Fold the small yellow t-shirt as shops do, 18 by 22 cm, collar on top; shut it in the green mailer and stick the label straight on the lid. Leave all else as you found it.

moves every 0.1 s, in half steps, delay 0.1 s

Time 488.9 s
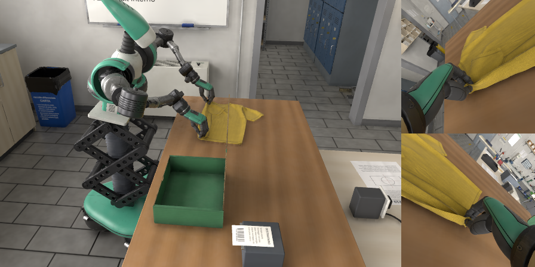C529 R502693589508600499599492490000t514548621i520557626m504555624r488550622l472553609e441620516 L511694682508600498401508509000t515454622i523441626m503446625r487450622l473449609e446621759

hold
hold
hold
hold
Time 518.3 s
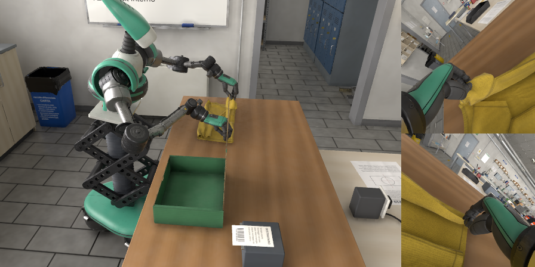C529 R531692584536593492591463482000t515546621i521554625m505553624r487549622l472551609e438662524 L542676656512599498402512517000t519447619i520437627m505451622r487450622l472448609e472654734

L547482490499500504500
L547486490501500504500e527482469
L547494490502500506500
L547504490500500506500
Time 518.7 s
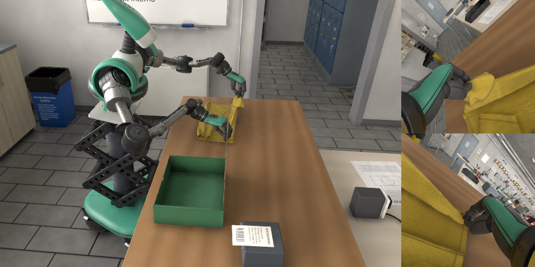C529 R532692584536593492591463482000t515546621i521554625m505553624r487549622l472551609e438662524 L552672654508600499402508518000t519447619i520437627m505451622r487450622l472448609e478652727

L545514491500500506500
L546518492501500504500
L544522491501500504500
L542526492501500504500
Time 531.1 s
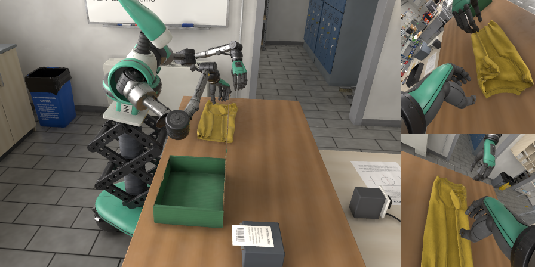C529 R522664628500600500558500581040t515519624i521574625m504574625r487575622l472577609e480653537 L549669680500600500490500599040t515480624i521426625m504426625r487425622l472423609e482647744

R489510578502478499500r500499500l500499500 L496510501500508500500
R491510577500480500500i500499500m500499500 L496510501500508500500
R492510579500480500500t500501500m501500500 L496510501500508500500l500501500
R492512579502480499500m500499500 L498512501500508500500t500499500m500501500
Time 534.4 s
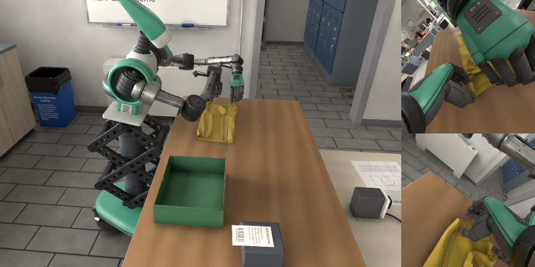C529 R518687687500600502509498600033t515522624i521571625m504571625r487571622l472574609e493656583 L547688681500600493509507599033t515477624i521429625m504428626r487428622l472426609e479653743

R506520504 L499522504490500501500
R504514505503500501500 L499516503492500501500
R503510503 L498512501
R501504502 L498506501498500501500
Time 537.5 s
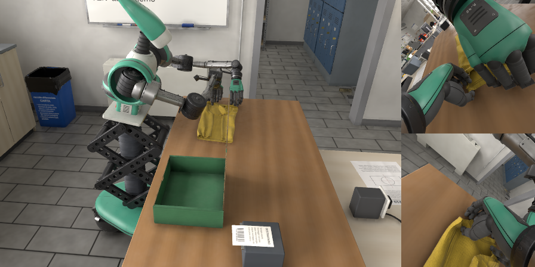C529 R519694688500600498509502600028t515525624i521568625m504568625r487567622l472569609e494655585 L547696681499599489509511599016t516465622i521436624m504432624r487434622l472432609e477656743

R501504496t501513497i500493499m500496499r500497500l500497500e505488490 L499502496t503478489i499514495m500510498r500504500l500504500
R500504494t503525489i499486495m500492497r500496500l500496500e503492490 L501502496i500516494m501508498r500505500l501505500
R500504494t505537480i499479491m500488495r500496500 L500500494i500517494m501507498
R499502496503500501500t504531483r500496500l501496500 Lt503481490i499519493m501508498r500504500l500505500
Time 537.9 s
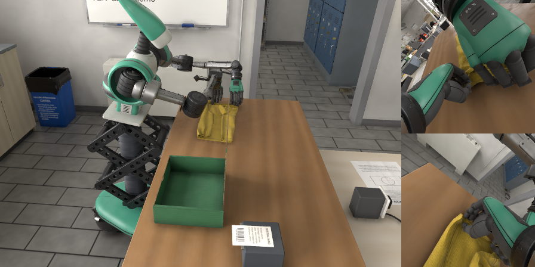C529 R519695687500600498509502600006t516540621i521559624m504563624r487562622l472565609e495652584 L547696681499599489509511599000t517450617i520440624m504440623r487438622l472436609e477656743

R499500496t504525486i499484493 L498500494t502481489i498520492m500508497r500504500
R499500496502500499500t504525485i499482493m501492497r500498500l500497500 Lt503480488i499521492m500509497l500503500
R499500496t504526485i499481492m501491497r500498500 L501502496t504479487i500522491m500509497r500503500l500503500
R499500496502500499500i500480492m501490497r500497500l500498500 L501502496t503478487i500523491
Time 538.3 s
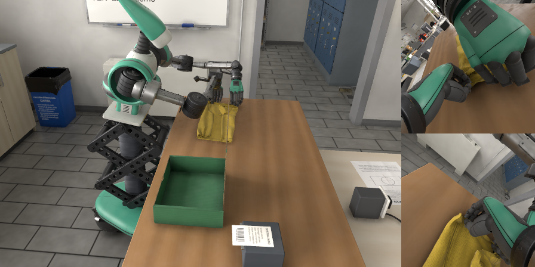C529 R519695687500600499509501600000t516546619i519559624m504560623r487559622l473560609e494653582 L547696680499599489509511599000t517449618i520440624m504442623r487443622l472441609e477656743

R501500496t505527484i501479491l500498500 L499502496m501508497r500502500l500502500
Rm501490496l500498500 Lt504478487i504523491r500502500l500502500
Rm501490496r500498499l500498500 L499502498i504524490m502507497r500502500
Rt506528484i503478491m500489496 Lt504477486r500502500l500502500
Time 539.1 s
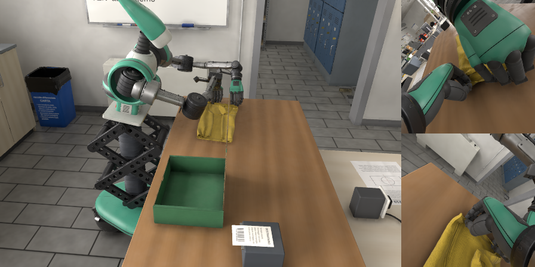C529 R519695686500600500509500600000t513546620i516559624m503557625r487555621l472556609e494653581 L547696679499599489509511599000t519448618i520440625m504448623r487447622l472445609e478656742

R500502500t507530482i504476490m502489495 Lt501476485r500501500
hold
Ri501475489m501490495r500499500l500499500 Li499527488m500505497r500501500l501501500
Lt501475484m500506497r500502500
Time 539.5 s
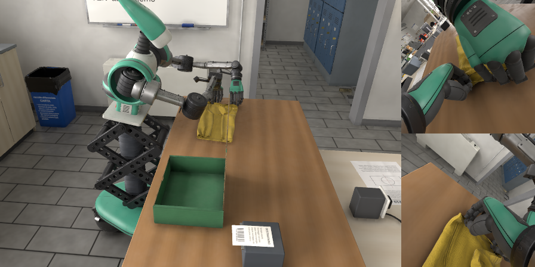C529 R519695686500600500509500600000t515547620i519559625m504555624r487553621l472555609e494653581 L547696679499599489509511599000t520448618i521440626m505450622r487448622l472446609e478656742

Ll500501500
Rt505530482r500499500
Ri499474489 Li500528488l500501500
hold
R498498501t505530481m501490495r500499500l500499500 L502498499502500499500
R498494501i497473488l500498500 L500494500t502475483i499529487m501506497
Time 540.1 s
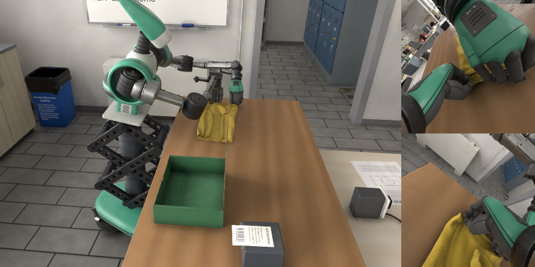C529 R519694686500600500510500600000t516548620i522559626m504554624r487551621l472554609e494653581 L547696679499599489509511599000t519448619i520440626m504451622r487450622l472448609e478656742

R498486501r500499500 L500486500504500499500
R498480501m501490495r500499500 L500480500504500499500l500501500
R497474499t505530481 L499474498504500499500t501474483r500501500
R499472496502500499500 L499470498504500501500
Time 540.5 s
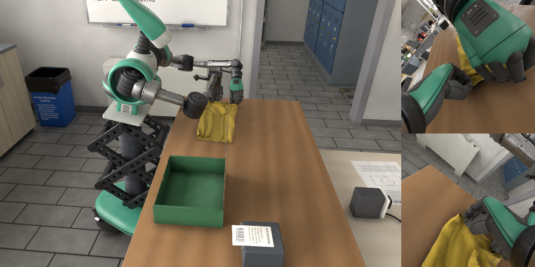C529 R519692686500600500509500600000t516549620i523558626m503553624r487550622l472552609e495652581 L547693679499600491509509599000t521448619i522440626m505453621r487450622l472448609e478655743

R501470496m502490496r500499500 L501470496504500501500
R498470494503500501500i497473487l501499500 L499470492504500501500
R497470492504500501500 L499470490504500499500
R499472490 L497470491506500498500
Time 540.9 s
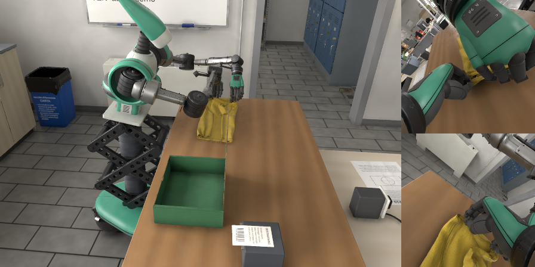C529 R519686685500600502509498600000t516549621i522559626m504553624r487549622l472551609e495650580 L547687678499600494509506599000t521447619i522439627m505453621r487451622l472449609e480653742

R498472488504500499500 L498472488
R497472486 L497474486504500501500
R497476486503500501500 L499476485504500501500
R498482488503500501500 L498480488
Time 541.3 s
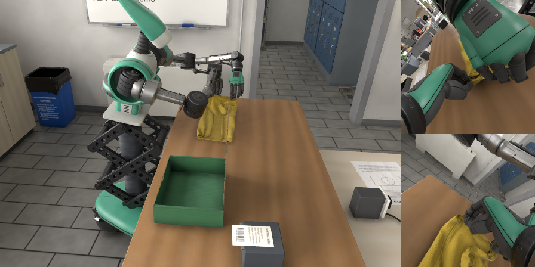C529 R518680683501600504509496599000t516549621i522559626m504553624r487549622l473551609e496649577 L546681676500600498509502600000t521447619i522439627m505453621r487451622l472449609e482652741

R499486490 L499486490502500499500
R497490492 L497490492
R499494496 L499494496
hold
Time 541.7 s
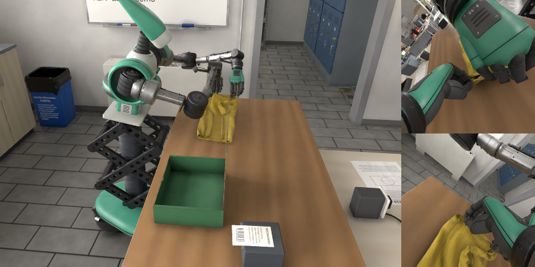C529 R518677681500600505509495599000t516549621i522559626m504553624r487549622l473551609e496648575 L546678674500600499509501600000t521447619i522439627m505454621r487451622l472449609e483651740

hold
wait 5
R498494494502500499500 L498494494
R496488489 L498486488502500499500
R495480480502500499500 L498478482
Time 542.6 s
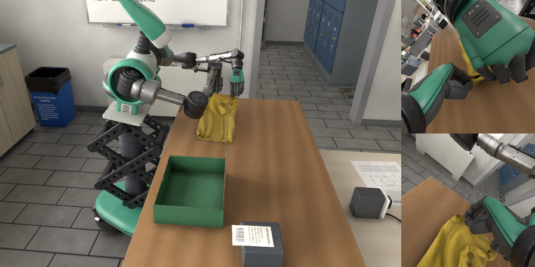C529 R518677680500600505509495599000t516549621i522559626m504553624r487549622l473551609e496648574 L546678674500600499509501600000t521447619i522439627m505454621r487451622l472449609e483651740

R496474476502500499500 L496474476502500499500
R495468468504500501500e499488466 L494470470503500501500
R493466462504500501500 L494466464
R492466458504500501500 L494464460504498499500
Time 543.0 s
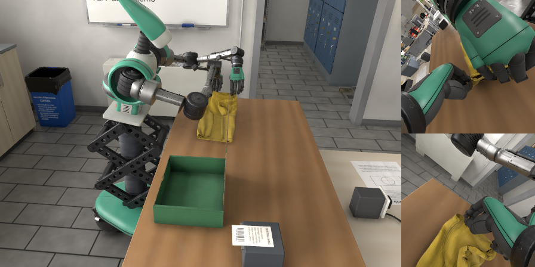C529 R517672676501600507509493599000t516549621i522559626m504553624r487549622l473551609e496647569 L545673669500600501510499600000t521447619i522439627m505454621r487451622l472449609e486650738

R492470458504498499500 L494468458
R493472456504498499500 L494470458502500499500e522486479
R493474456504500501500 L493472456502500499500
R494474453504500501500 L494474453502500499500
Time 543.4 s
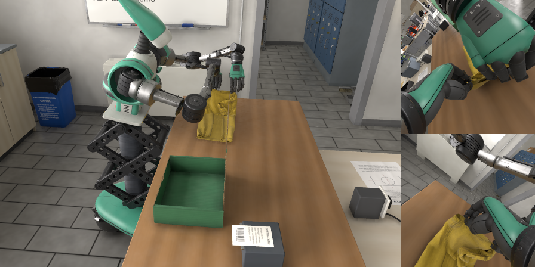C529 R516666667501599511509489599000t516549621i522559626m504553624r487549622l473551609e494646560 L544666661501600503509497600000t521447619i522439627m505454621r487451622l472449609e491648734

R494476451506500500500 L494476451502500499500
R493478449506500500500 L496478451502500499500
R493482449504500501500 L493482449503500501500
R491488450504500501500 L493486449503500501500
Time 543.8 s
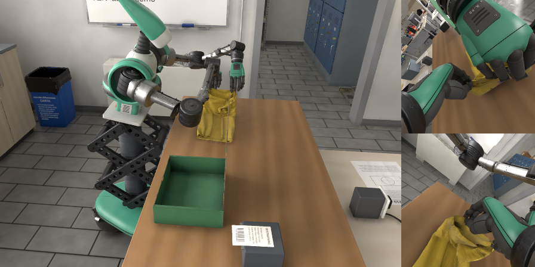C529 R514661657502599515509485598000t516549621i522559626m504553625r487549622l473551609e490647551 L543662651501600505509495599000t521447619i522439627m505454621r487451622l472449609e496646728

R490494448504500501500 L493492449504500499500
R492498448504500501500 L492498448
R492502448504500501500 L492502446504500499500
R492504448506500500500 L492504448
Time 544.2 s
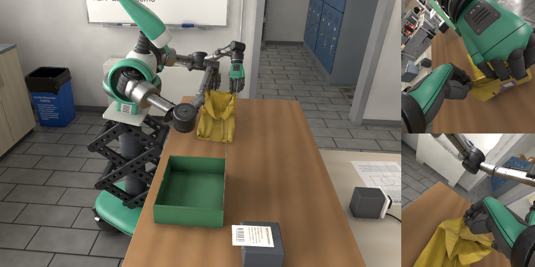C529 R513659647502598519509481598000t516549621i522559626m504553625r487549622l473551609e484648541 L541660640501600507509493599000t521447619i522439627m505454621r487451622l472449609e500645720

R492506448506500500500 L492504448502500499500
R490508448506498500500 L492506448502500499500
R490508448504498501500e456500454 L492506448504500499500
R490508448504500501500 L492506448504500499500e515490463
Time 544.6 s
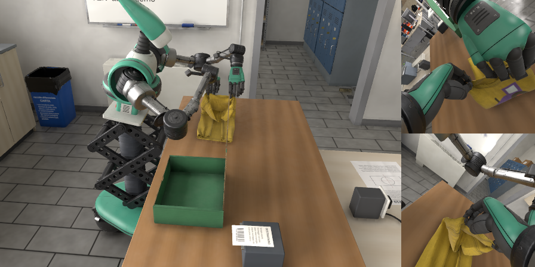C529 R511660636502597523509477597000t516549621i522559626m504553625r487549622l473551609e475651532 L539661630501600510509490599000t521447619i522439627m505454621r487451622l472449609e503644713

R492508448504500501500 L492508448504500499500
R491512450506500500500 L493512449
R491514450506500500500 L493514449502500499500
R492518452506500500500 L494518451502500499500
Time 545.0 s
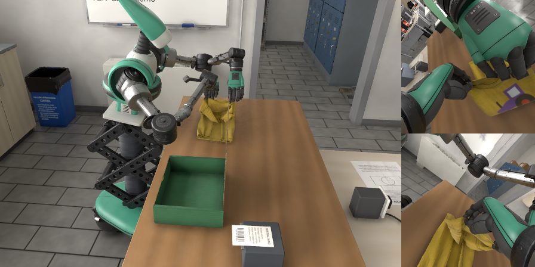C529 R510662625503596527509473596000t516549621i522559626m504553625r487549622l473551609e465650523 L538663619502599512509487599000t521447619i522439627m505454621r487451622l472449609e506643705

R492522452504500501500 L494520451504500499500
R492526452504500501500 L492524452504500499500
R492526452506498500500 L492526452504500499500
R491526455506498500500 L493526456
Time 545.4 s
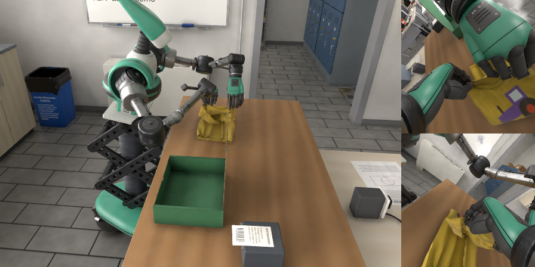C529 R508667615503595531509469595000t516549621i521559626m504553625r487549622l473551609e454649516 L536667609502599515509485598000t521447619i522439627m505454621r487451622l472449609e507643696

R491528456506500500500 L493528456504500499500
R493530460506500500500 L494530458
R493532460504500501500 L494530460504500499500
R494530466504500501500 L496528465
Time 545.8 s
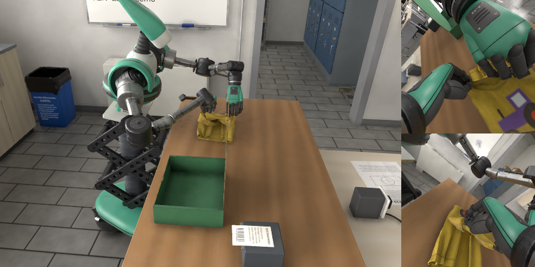C529 R507672606503593536508464593000t516549621i521559626m504553625r487549622l473551609e444647512 L535673600502598518509482598000t521447619i522439627m505454621r487451622l472449609e507644688

R496526472504500501500 L496526472502498499500
R497522478504500501500 L497522480502498499500
R497516484 L497514484502500499500
L499506492
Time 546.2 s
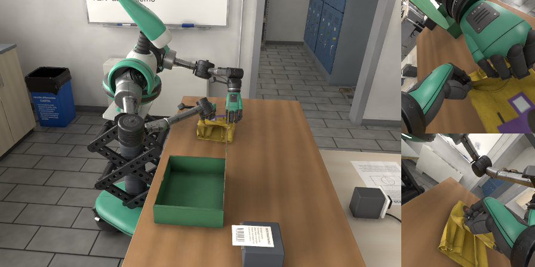C529 R506678600503592539509461592000t516549621i521559626m504553625r487549622l473551609e438644510 L534679594502598520509480598000t521447619i522439627m505454621r487451622l472449609e506646683

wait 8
L500500500
hold
hold
hold
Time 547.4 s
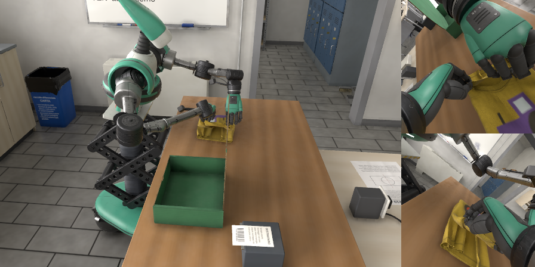C529 R506679599503592539509461592000t516549621i521559626m504553625r487549622l473551609e437644510 L534680593502598520509480598000t521447619i522439627m505455621r487451622l472449609e506646681

hold
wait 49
R499502496 L499500498
R498504494502500499500 L500502494502500499500
R499506490 L498506488
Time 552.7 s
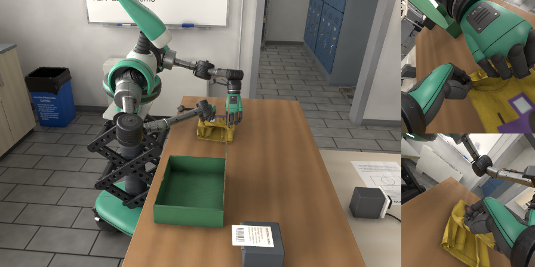C529 R506679599503592539509461592000t516549621i521559626m504553625r487549622l473551609e437644509 L534680592502598520509480598000t521447619i522439627m505455620r487451622l472449609e506646681

R497510486502500499500 L497510486503500501500
R497512484504500501500 L497512484504500501500
R497514484 L499514484
R497516484504500501500 L499516484504500499500
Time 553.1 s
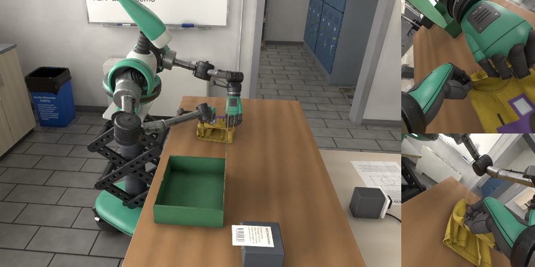C529 R505681596504591541509459591000t516549621i521559626m504553625r487549622l473551609e435643509 L533682590502597522509478597000t521447619i522439627m505455620r487451622l472449609e506645678

R497518486504500499500 L497518484e499494484
R498518488504500499500 L497518484504500499500e499490485
R498518488504500499500 L500518487504500499500e499490485
R497518491 L498518488e500492487
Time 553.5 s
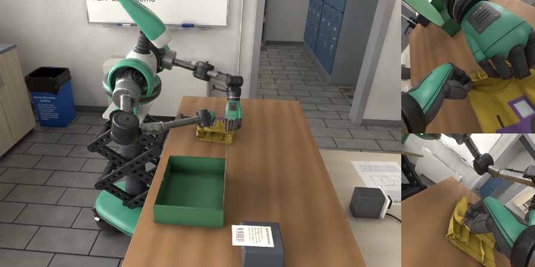C529 R505685593504590543508457590000t516549621i521559626m504553625r487549622l473551609e433642508 L533685587503597525509475596000t521447619i522439627m505455620r487451622l472449609e505644674

R497514492503500501500 L499514492502500499500e501490491
R498512494503498501500 L498512494502500499500e502490493
R499508496 L499510496e501492496
Le501494497
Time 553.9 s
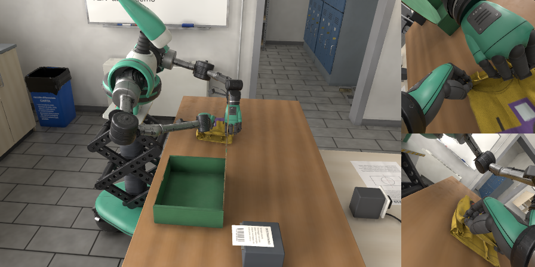C529 R505688592504589545508455589000t516549621i521559626m504553625r487549622l473551609e432642508 L533689585503596527509473596000t521447619i522439627m505455620r487451622l472449609e505642672

R498500501
hold
hold
hold
Le504492499
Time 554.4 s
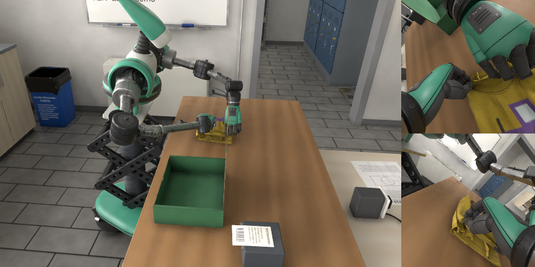C529 R504689592504589545508455589000t516549621i521559626m504553625r487549622l473551609e432642509 L533689585503596527509473596000t521447619i522439627m505455620r487451622l472449609e505642672

Rt504522488i498478491m500493496r500502500l499502500 L499498498t498484491i497524491m500498501r500498500l500498500
R500498500t501503499i499490496m500499499r500506500l500505500 Lt496502501i498513496m499492504r500494500l500495500e504486501
R499496498t500487504i499500499m500507501r500511500l499511500 L499498498498500501500t496518505i501502498m499485505r500492500l500492500
R499494498497500499500t499487504i499498499m501505501r500506500l500506500 L501496497t496518506i504505499m499487506l500495500e503486503
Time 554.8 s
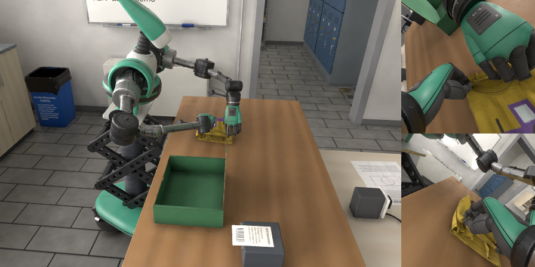C529 R505689591504589545508455589000t516548621i522559626m504553625r487553621l472554609e432642508 L533689584503596527509473596000t520447619i518439627m505454621r487447622l472446609e506640672

R499494498496500499500t499480504i499503499m501510501r500509500l499509500 L501496497496500501500t494526506i503499498m499482504r500491500l499491500e502486506
R499492498t500491501i500501500m500502500r500502500l500502500 L501494497496500499500t497512502i501499499m500494501r500496500l500496500e503486508
R499492498496500501500t500492500i500507500m500506500r500506500l501507500 L499494498494500500500t499509500i501493500m500493500r500492500l500493500
R499492498t500500499i500502500m500500499r500501500l501502500 L497492499494500502500t500499499i500498500m500501499r500498500l501497500
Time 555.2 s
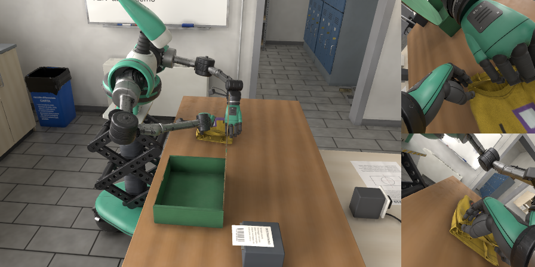C529 R504687591504590543508457590015t515531625i521560625m504561626r487561622l472562609e432641508 L533688584503597524509476597017t514471625i522440625m504437626r487439622l472438609e507637673

R499488498496500499500t500496500i500507500m500506500r500506500l501507500 L499490498494500502500t501503499i499493500m500496499r500493500l500493500
R499482498494502500500t500499500i500502500m500502500r500502500l500502500 L499484498494500500500t501500500i499498500m500499500r500498500l500497500
R501468496490502501500t500494500i500507500m500507500r500507500l500507500 L498470501491500499500t500506500i500493500m500494500r500493500l500493500
R500456494485500501500t500498500i500502500m500502500r500502500l500502500 L498454505489500500500t500503500i500497500m500497500r500497500l500497500
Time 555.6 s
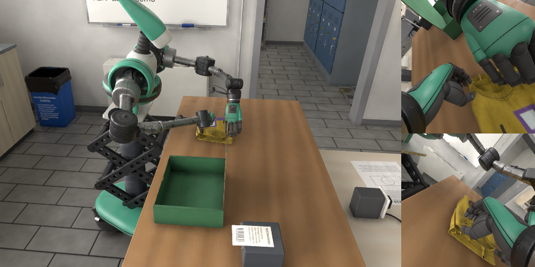C529 R504684590504592540509460591022t515528625i521566625m504566625r487566622l473568609e432640508 L533686583502598520509480598023t515472624i521434625m504434625r487433622l472432609e507637675

R502446493484500501500t500494500i500506500m500506500r500506500l500506500 L500444506488500502500t500506500i500495500m500495500r500495500l500494500
R501446491484500501500t500498500i500501500m500501500r500502500l500502500 L499442509488500502500t500502500i500498500m500498500r500499500l500498500
R502458489487500500500t500496500i500504500m500504500r500504500l500504500 L499454509488500502500t500504500i500496500m500496500r500496500l500496500
R502472487490502501500t500498500i500501500m500501500l500502500 L498468513490502501500r500498500
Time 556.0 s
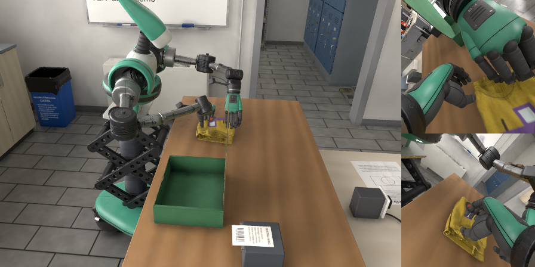C529 R504674588503596529509471595032t515523624i521570625m504570625r487571622l473573609e433637508 L532675584502599511509489599033t515477624i521429625m504429625r487429622l472427610e508636680

R504482486t500497500i500503500m500503500r500503500l500503500 L496476520492502501500t500503500i500497500m500497500r500497500l500497500
R505484483494502502500 L496478531492502501500t500503500i500498500m500498500r500498500l500498500e504498541
R506486481494502500500t500498500i500502500m500502500 L494480542492502501500m500498500e501500552
R507486478494504500500t500498500i500502500m500502500r500501500l500501500 L492482551492502503500t500502500i500498500m500498500r500498500l500498500e498506560
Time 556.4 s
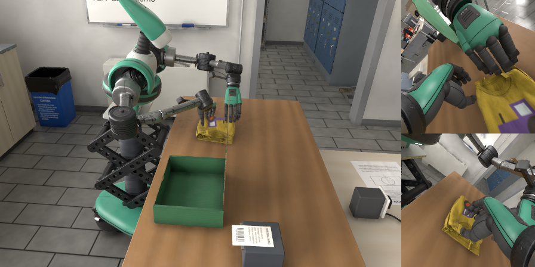C529 R505670585502597525510475596037t515521624i521573625m504573625r487574622l472576609e433635507 L532670589501600505511495599039t515480624i521426625m504426625r487426622l472424610e509636687

R509486478496504499500l500501500 L492484562492502503500e496510567
R510488475496504501500r501501500l500502500 L492486568492504503500t500502500i500498500m500498500r500498500l500498500e490512575
R512490473496502501500 L492488579492504501500
R513490470494502502500t501499500i500501500m500501500r500502500 L490488586492502501500t500502500i500498500m500498500r500498500l500498500
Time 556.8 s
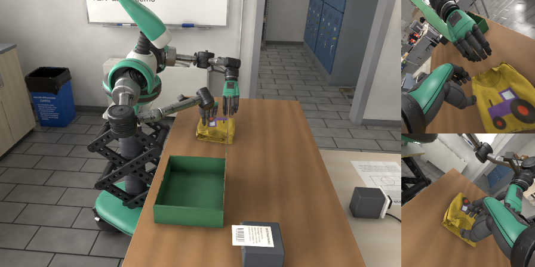C529 R507668580503598522513478597040t514519624i521575625m504575625r487575622l472577609e432634507 L530667602500600499513501599043t515482624i521424625m504424625r487424622l472422610e508637700

R513492470494502500500 L489490597492502503500
R514492468494504500500t500498500i500501500m500501500l500501500 L487490604492504503500t500502500i500498500m500498500r500498500l500498500
R515494465494504500500i500501500m500501500 L488494610492504503500e452508599
R515494465i500501500m500501500r500501500l500501500 L485496615492502503500r500498500l501498500
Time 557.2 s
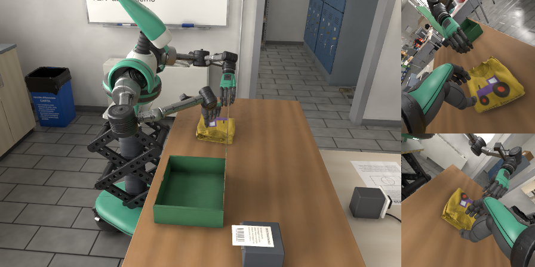C529 R510666573503598518515482597042t515518624i521576625m504576625r487576622l472578609e433633507 L528665621500600492514508599047t514484624i521422625m504422625r487422622l472420610e502641719

R514496468496502501500t500499500 L487496608492502503500
R512498473496502501500 L489496595494502502500t501501500i500499500
R509500478496502501500 L492500575496502501500
R509500482 L494500555
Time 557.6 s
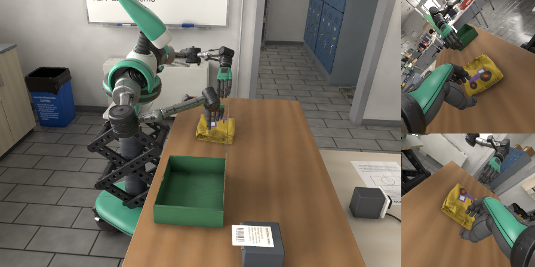C529 R513666566502599515517485597044t515517624i521576625m504576625r487577622l472579609e434634507 L526664642499599487515513598049t515485624i521421625m504421625r487420622l473418610e490642737

R505498490497502499500 L495500529t500501500
hold
L500500500
hold
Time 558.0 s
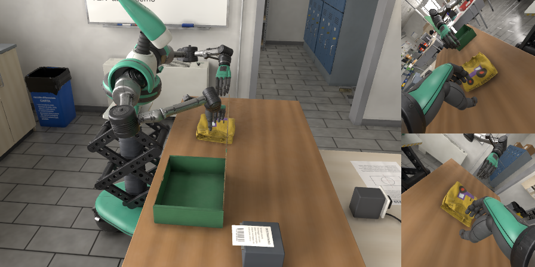C529 R514665565503599514518486597044t515517624i521576625m504576625r487577622l472579609e434634507 L525664648498599486516514598050t515486624i521421625m504421625r487420622l473418610e485641743

L502500499498500501500
R501502508e504498501 L501502496
R503506516t500501500r500499500 L499506490496502501500t500499500l500501500
R507510525 L496512482492502501500
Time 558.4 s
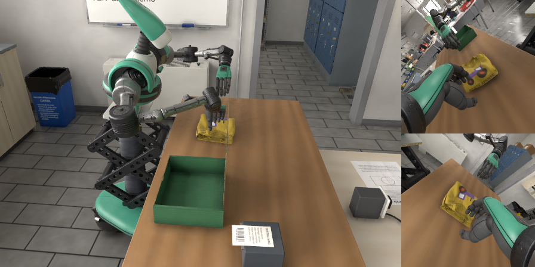C529 R514666566503599514518486597044t515517624i521576625m504576625r487577622l472579609e434634507 L525664647498599485516515598050t515486624i521421625m504421625r487420622l473418610e485642742

R507514532498502501500i500499500l500499500 L497516478488500502500r500501500
R509518537t500501500m500499500r500499500 L495520472486500503500i500501500
R510522541498502501500t500501500i500498500m500498500r500498500l500498500 L494524470486502503500i500500501l500501500
R509528539498502501500t500505500i500498500 L494528470485502501500t500495500i500502500m500501500
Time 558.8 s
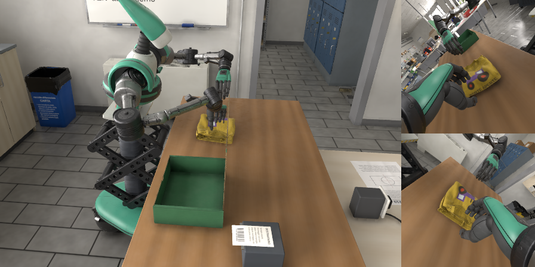C529 R516669572502599513519487597043t515518624i521576625m504576625r487576622l472578609e438637508 L524668642496597477516523596049t515485624i521421625m504421625r487421622l473419610e485645741

R509530537497502499500t500502500m500498500 L496530472484502501500t500499500r500501500e496518495
R507532532497502499500t500505499i500497499r500499500l500499500 L496532476484502503500t500496500i500503500m500502500
R507532527497502499500t500499500i500499500r500499500l500499500 L497534478484500503500t500501500i500501500m500501500
R506536523498502501500t500499500m500499500 L497536480486500503500i500499500
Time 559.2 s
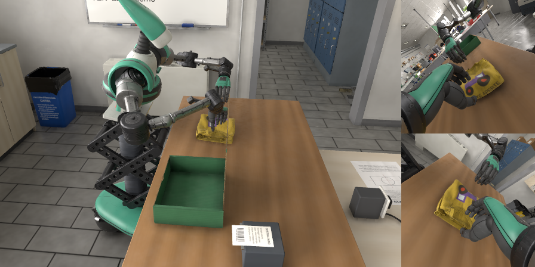C529 R518676579502599511520489597036t515522624i521573625m504574625r487574622l472576609e442642510 L523674636494594467517534593044t515482624i521423625m504423625r487422622l473420610e484649740

R507536519i500501500r500499500l500499500 L498538482487500500500i500499500l500501500
R505540515t500504500i500498500m500499500 L497540484490500501500
R505542513497500499500t500499500i499500500r500499500l500499500 L497542486490500501500
R504542511t500504500i500498500m500499500 L498540488490500501500
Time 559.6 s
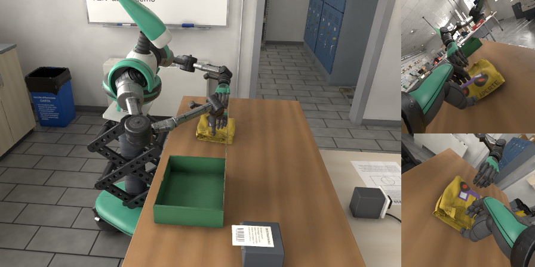C529 R519684583502599510521490597035t515522624i521572625m504573625r487573622l472576609e444646512 L523682632493591459516542589046t515483624i521422625m504423625r487422622l473420610e483655739

R503536508t500499500i500499500 L499534492492500501500
R501528504i501500500 L500526494494500500500
R501520502 L499520496
R501510502i500501500 L499510498498500501500
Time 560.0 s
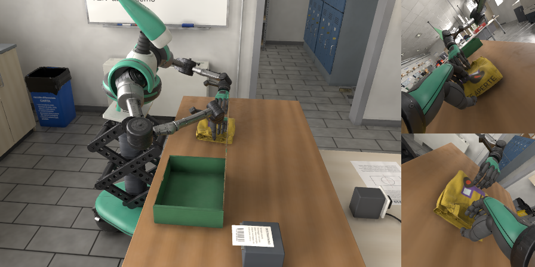C529 R520691585502600509521491597035t515522624i521572625m504572625r487573622l472575609e445649513 L523689630492588454516547587046t515483624i521423625m504423625r487422622l473421610e481659737

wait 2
L498500501
hold
R500502500 L500502500
R500504500 L500504500
R500504500
